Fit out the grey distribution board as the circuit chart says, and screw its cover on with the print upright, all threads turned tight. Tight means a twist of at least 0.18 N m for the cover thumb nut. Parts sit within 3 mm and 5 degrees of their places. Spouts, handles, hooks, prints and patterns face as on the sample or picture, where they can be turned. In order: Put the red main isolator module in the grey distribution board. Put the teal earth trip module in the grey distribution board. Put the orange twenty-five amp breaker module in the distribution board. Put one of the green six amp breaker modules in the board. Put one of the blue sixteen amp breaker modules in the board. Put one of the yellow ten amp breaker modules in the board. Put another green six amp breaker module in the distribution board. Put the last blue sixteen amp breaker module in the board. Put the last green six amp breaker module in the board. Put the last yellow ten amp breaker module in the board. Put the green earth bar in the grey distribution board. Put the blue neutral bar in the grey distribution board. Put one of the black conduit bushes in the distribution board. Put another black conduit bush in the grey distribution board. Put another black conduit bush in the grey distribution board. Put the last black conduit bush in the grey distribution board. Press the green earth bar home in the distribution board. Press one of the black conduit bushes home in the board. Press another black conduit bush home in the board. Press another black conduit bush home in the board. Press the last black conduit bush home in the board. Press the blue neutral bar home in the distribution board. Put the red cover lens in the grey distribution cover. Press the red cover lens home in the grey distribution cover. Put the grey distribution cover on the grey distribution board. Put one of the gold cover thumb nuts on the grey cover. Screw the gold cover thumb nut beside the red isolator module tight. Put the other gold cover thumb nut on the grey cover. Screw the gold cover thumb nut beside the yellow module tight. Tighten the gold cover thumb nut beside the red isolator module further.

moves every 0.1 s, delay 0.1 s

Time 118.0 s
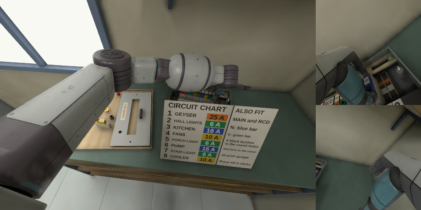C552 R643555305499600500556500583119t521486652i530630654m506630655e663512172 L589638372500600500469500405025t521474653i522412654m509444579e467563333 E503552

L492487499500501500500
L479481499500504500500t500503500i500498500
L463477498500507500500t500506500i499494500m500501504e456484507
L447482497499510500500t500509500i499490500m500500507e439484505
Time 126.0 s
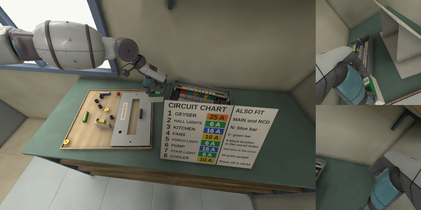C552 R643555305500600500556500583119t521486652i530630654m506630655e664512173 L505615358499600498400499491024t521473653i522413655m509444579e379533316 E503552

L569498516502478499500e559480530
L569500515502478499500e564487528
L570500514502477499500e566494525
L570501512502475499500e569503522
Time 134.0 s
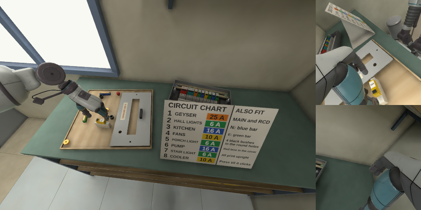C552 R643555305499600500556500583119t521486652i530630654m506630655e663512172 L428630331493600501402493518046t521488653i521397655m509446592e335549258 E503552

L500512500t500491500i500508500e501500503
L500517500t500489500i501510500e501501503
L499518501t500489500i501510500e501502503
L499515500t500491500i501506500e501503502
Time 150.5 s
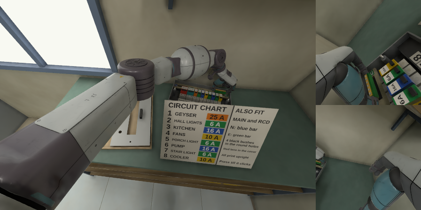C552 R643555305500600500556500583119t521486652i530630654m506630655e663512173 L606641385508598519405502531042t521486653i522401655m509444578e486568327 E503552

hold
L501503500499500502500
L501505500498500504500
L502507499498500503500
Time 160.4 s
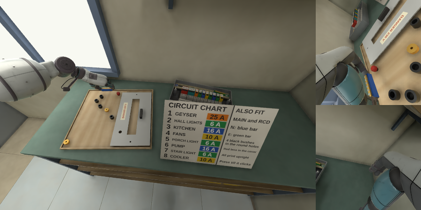C552 R643555305500600500556500583119t521486652i530630654m506630655e664512173 L423638393502591541400502500042t522486653i521402655m509446581e346558279 E503552

L565488507499505500500e521500532
L568495509500504500500e526503536
L569500508500504500500e529504537
L570499507500505500500e532504537
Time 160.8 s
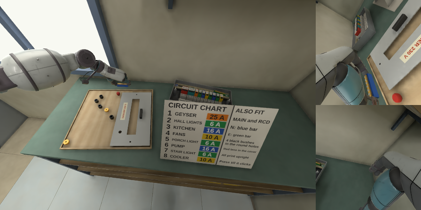C552 R643555305500600500556500583119t521486652i530630654m506630655e663512172 L451633396504591540400502507042t522486653i521402655m509445579e354557291 E503552

L569499507500505500500e535505536
L569499507500505499500e538504536
L569500507500505499500e541503535
L569500507501505500500e544503534
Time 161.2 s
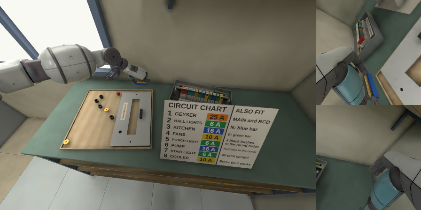C552 R643555305500600500556500583119t521486652i530630654m506630655e663512173 L482633398508592539401502515042t522486653i521402655m509445579e370558308 E503552

L569499508501505500500e546503532
L569500507500505500500e550504531
L569499507501505500500e552504528
L569498507501505499500e554504525
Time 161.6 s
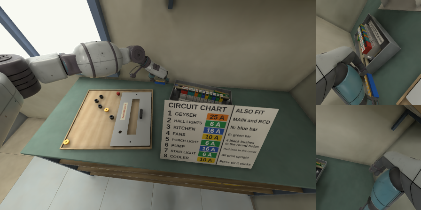C552 R643555305500600500556500583119t521486652i530630654m506630655e663512173 L512633401510592538403502522042t522486653i521402655m509445579e391560322 E503552

L567500507500504499500e555505522
L562501507500504500500e553505518
L550505505501504500500e545507513
L536508503e533508507
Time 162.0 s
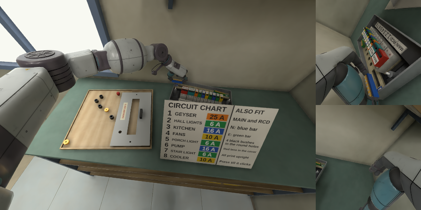C552 R643555305500600500556501583119t521486652i530630654m506630655e663512173 L540633403513592537404502529042t522486653i521402655m509445579e416562331 E503552

L519513502501501499500e519510502
L507515501e509510500
L500513500
L499508499
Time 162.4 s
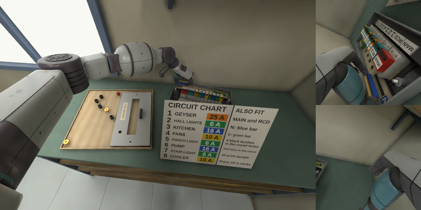C552 R643555305500600500556500583119t521486652i530630654m506630655e663512172 L548639404514592538405502530042t522486653i521401655m509445579e426565333 E503552

L499503500
hold
hold
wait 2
L502503500497501501500
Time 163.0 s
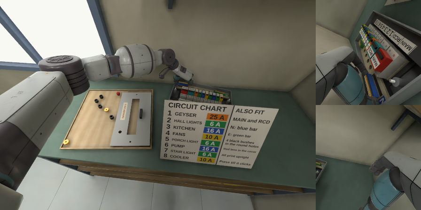C552 R643555305499600500556500583119t521486652i530630654m506630655e663512172 L548640404514591538405502530042t521486653i521401655m509445579e426567332 E503552

L504506500494501502500
L503508499495501502500
L501507500
L501506500499500500500
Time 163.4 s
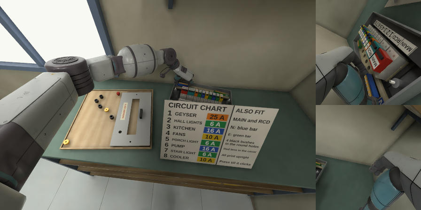C552 R643555305500600500556500583119t521486652i530630654m506630655e663512172 L549643403513594533405502531042t521486653i521401655m509445579e430568333 E503552

L500504500
hold
hold
L500502500t501487500i501514499m500499499
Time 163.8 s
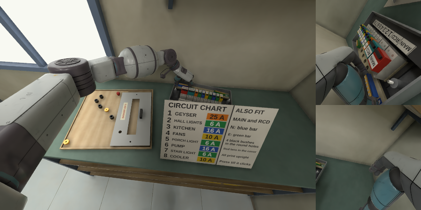C552 R643555305500600500556500583119t521486652i530630654m506630655e663512173 L549644403512594532405502531042t521486653i521401655m509445579e431569333 E503552

Lt500496500i500505500m500499500
Lt500501500i500499500m500501500
Lm500501501
hold
Lt500501500i501500500
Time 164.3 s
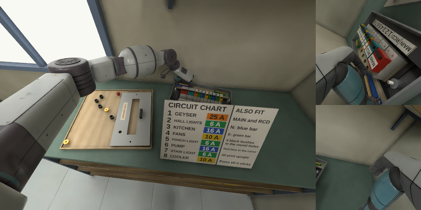C552 R643555305499600500556500583119t521486652i530630654m506630655e663512173 L549644403512594532405502531044t520487653i521399655m509445579e431569333 E503552

Lt500504500i500498500
Lt501506500i500494500m500500504
Lt501506500i500495500m500500507
Lt501506500i500498500m500500507
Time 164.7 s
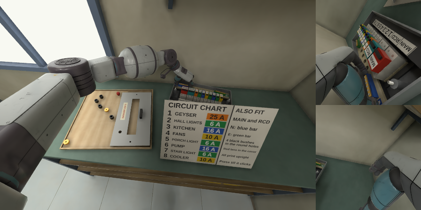C552 R643555305499600500556500583119t521486652i530630654m506630655e663512173 L549644403512594532405502531046t520488653i521396655m509445581e431569333 E503552

Lt502506500m499500507
Lm499500506
L498501501t502506500m500500504
L498497501m500500502
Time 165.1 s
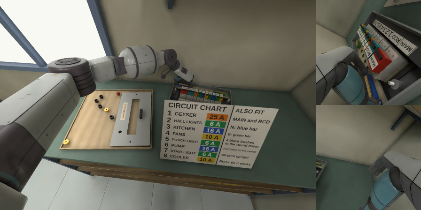C552 R643555305499600500556500583119t521486652i530630654m506630655e663512173 L549644403512594532405502531049t521490653i521394655m508446591e431569333 E503552

L498492501
L498486501
L499483500e497487502
L503485499t499503500e500488503
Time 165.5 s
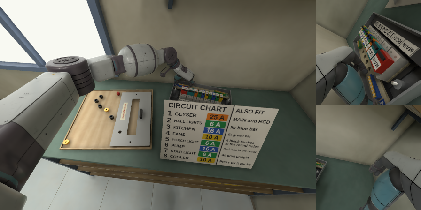C552 R643555305499600500556500583119t521486652i530630654m506630655e663512172 L549641403512594532405502531051t523492653i521394655m508446592e430568333 E503552

L509489498t499501500
L523494492500500501500t499496500
L536491489
L548497485501500501500e534493505
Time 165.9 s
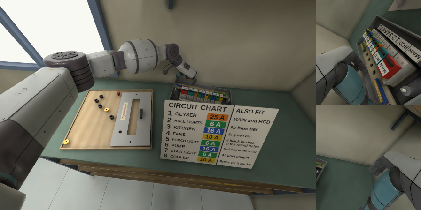C552 R643555305500600500556500583119t521486652i530630654m506630655e664512172 L554636402512594532405502531053t522493653i521394655m508446592e433564334 E503552

L553504483t500498500e540496504
L550508484501500500500e540500502
L541510487501500500500e534503499
L526508492
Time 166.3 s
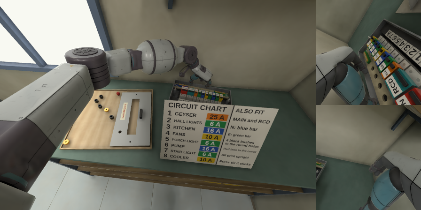C552 R643555305500600500556500583119t521486652i530630654m506630655e663512173 L574637395511594533405500531049t522490653i521394655m508446592e449562335 E503552

L513506496501500500500
L504503498
hold
hold
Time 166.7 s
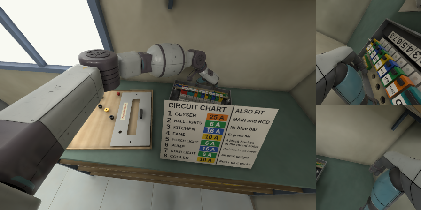C552 R643556305500600500556500583119t521486652i530630654m506630655e663512173 L582639392511594534405500531049t522490653i521394655m508446592e456564335 E503552

hold
L500506500
L500510499
L499511499
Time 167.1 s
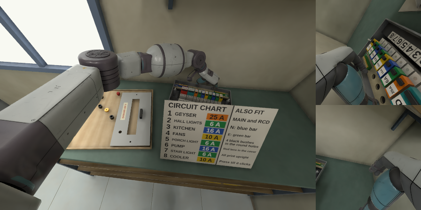C552 R643555305499600500556500583119t521486652i530630654m506630655e663512173 L582640392511593534405500531049t522490653i521394655m508446592e456564335 E503552

L500508500
L502505499
L504502498
L505500499
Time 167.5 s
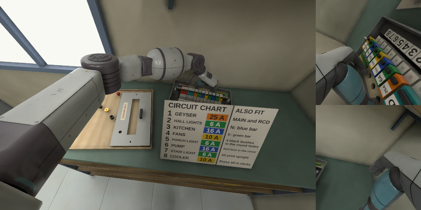C552 R643555305500600500556500583119t521486652i530630654m506630655e663512172 L582644392511594534405500531049t522490653i521394655m508446592e456567334 E503552

L506500499
L505500498
L503500499
hold
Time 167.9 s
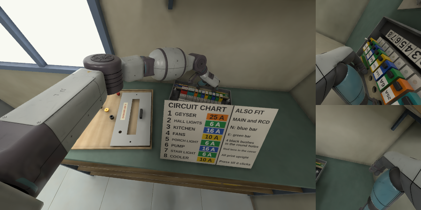C552 R643555305500600500556500583119t521486652i530630654m506630655e663512173 L585644391511594534405500531049t522490653i521395655m508446592e458567334 E503552

L499500500
L496499501i500498500
L494497502
L494493502e494494502
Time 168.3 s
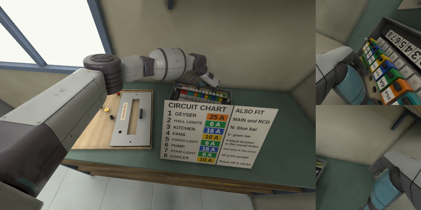C552 R643556305499600500556500583119t521486652i530630654m506630655e663512173 L584644391511594534405500531049t522490653i521395655m508446592e458567334 E503552

L497491501e495493502
L499494500e498495501
Le499498500
L500499501
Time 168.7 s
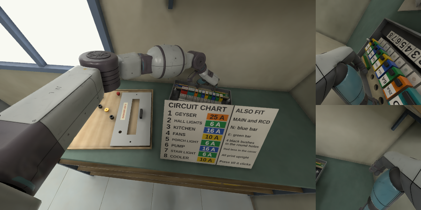C552 R643555305500600500556500583119t521486652i530630654m506630655e663512172 L583641391511593534405500531049t522490653i521394655m508446592e456565334 E503552

hold
L500499500t500498500i500501500
L499494499t500495500i500504500
L496487499500501500500t500492500i500508500
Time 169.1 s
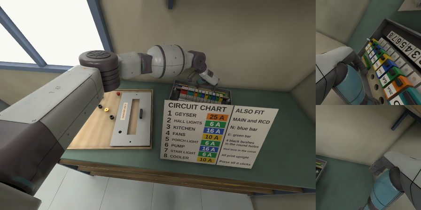C552 R643555305499600500556500583119t521486652i530630654m506630655e663512172 L582641392511593534405500531049t522489653i521394655m508446592e456564334 E503552

L486476496500502500500t500490500i500510500
L473470491499504500500t499500500i500501500e466483503
L457474486498506500500t500495500i501505500m500500499e452485501
L444483481498508500500t500501500i500502500m500500501e442493497
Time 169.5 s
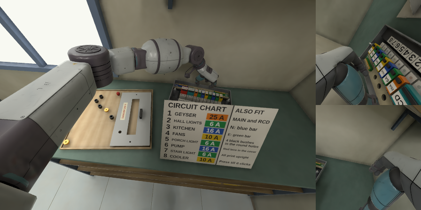C552 R643555305499600500556500583119t521486652i530630654m506630655e663512172 L576632390512593533406500534036t522481653i521403655m508446592e447559336 E503552

L436493479497509501500t500497500i500505500m500500501e437501491
L433497479497510501500t500498500e438503487
L432501477497510501500t501491499i501509499m500500497e440504484
L433501477497510501500t500498500i500501500m500499500e442504481
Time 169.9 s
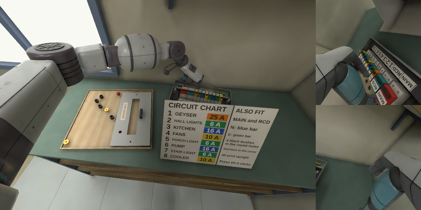C552 R643555305499600500556500583119t521486652i530630654m506630655e663512172 L551627381515594530411500546032t521479653i522406655m508446593e421558333 E503552

L433501477497510502500m500500501e446503479
L432501477497510502500e448501477
L432501477497510502500t500501500e450500474
L433501478497510502500e452499472
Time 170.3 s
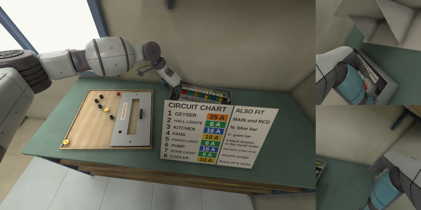C552 R643555305499600500556500583119t521486652i530630654m506630655e663512172 L521627372518595525419500558029t521477653i522408655m508446593e396558324 E503552

L433500478497510502500e455498471
L432502477497510502500e457497469
L433500477497510502500e459495468
L433500477497509503500e462494467
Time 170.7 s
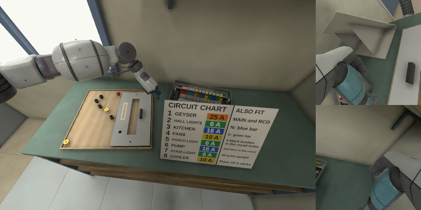C552 R643555305499600500556500583119t521486652i530630654m506630655e663512172 L492627362520596520428500570030t521477653i522407655m508446593e375558312 E503552

L433504477497509503500e465495467
L433506478498510502500e467494466
L433517477498510502500e471499466
L436524479498509503500e475501468
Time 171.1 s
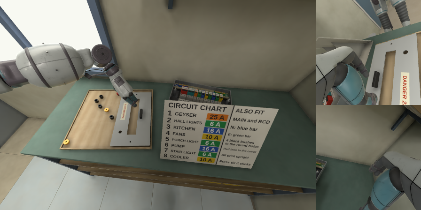C552 R643555305499600500556500583119t521486652i530630654m506630655e663512172 L463628353520597515439500579030t521477653i522407655m508446593e358555297 E503552

L444528481498508503500e482501475
L455526485498507502500
L472518491499505502500
L486511495
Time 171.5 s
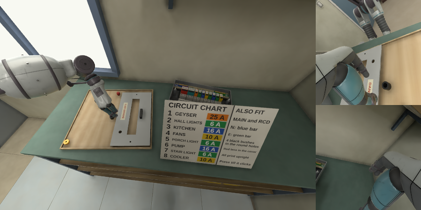C552 R643555305499600500556500583119t521486652i530630654m506630655e663512172 L439638345519597511449500586030t521477653i522407655m508446593e349556285 E503552

L495504498
hold
hold
hold
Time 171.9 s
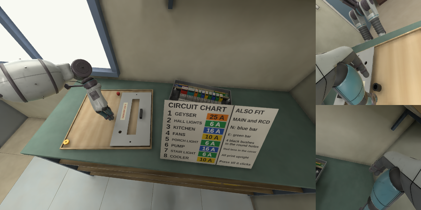C552 R643555305499600500556500583119t521486652i530630654m506630655e663512172 L435641344518598511450500587030t521477653i522407655m508446593e348556283 E503552

L499506500499500500500t500496500i500504500
L499512500t500493500i501508500
L500515501t500490500i501510500
L500515501t500489500i501511500
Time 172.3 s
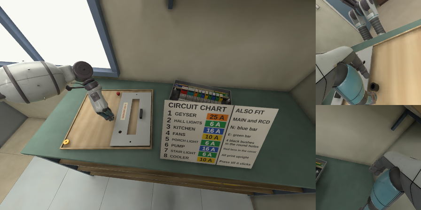C552 R643555305500600500556500583119t521486652i530630654m506630655e663512172 L435644344518598510450501587022t522472653i523413655m508446593e349558283 E503552

L500512500t500489500
L500508499t500495500i501506500
L500503500t500497500i501504500
Lt500498499i500504499
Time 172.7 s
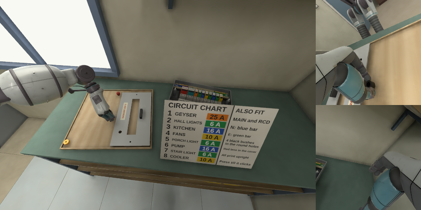C552 R643555305500600500556500583119t521486652i530630654m506630655e663512172 L435649344518598510450501587008t522462654i524422655m508446593e349560284 E503552

Lt501491497i501509497m500500497
Lt501485495i502515495m500501496
Li502515495m500500496
Lt502485496m500500496
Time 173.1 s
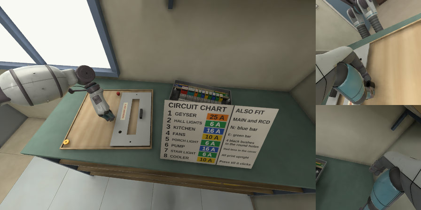C552 R643555305499600500556500583119t521486652i530630654m506630655e663512172 L435649344518598510450501587005t521461653i524424654m508446590e350560284 E503552

L500499500t503489497i502511497m500500496
L501494500t503494499i501506499m500500496
L503486501m500500496
L511472505500497500500t502494499m500500496e501489504
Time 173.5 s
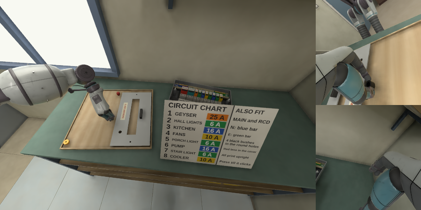C552 R643555305500600500556500583119t521486652i530630654m506630655e663512172 L436647344518598510450501587006t521461653i524424655m509446585e349560284 E503552

L523461510500495500500m500500496e504486510
L539457517500491500500e511489519
L552461522500488500500t501492498i501507498m500499498e518494527
L560472526500486500500t501493498i500506498m500499498e525496533
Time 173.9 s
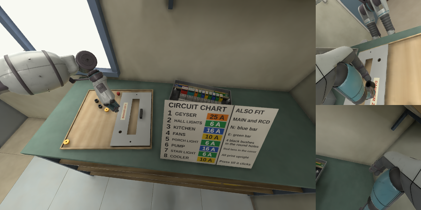C552 R643555305500600500556500583119t521486652i530630654m506630655e664512173 L448631349517598512441500581006t522462653i524424655m509446580e352555288 E503552

L563486527500486500500t502492498i501508498e530501535
L564495528500485499500t502490497i501509497m500499499e533504535
L564499528500485499500t502488497i502511497e535504534
L564501528501485499500t502487497i502513496e537504533
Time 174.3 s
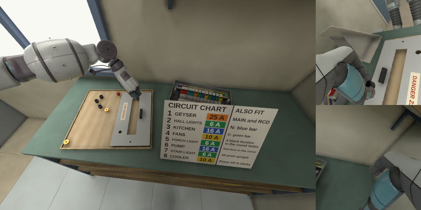C552 R643556305500600500556500583119t521486652i530630654m506630655e663512173 L475625361513598514425501566006t522461653i524424655m509444578e365555303 E503552

L565500528502485499500t502486496i502514495e539502532
L565501528501485499500t502485496i502515495e542501531
L565500528501485499500e545500530
L565501528502484499500e547499528
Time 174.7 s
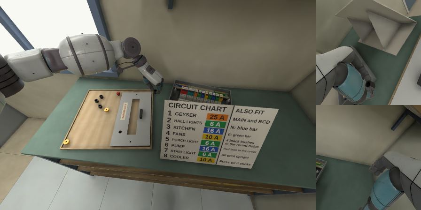C552 R643555305500600500556500583119t521486652i530630654m506630655e663512173 L504625372510598516412500548006t521461653i524425654m509444578e383555318 E503552

L565502528502484500500e550497526
L564501529501485500500e553495525
L564501529501485499500e555495522
L564505528502485499500e557497519
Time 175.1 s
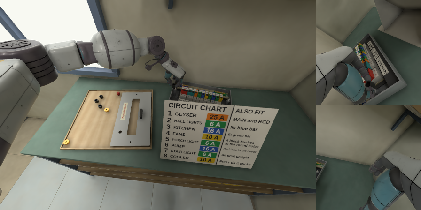C552 R643555305500600500556500583119t521486652i530630654m506630655e663512173 L532625384505598518404500527006t521461653i524425654m509444578e406553329 E503552

L563507528502485499500e560497516
L557518525502486500500e558504511
L548526521502489500500t504485496e552509506
L532529514502492500500
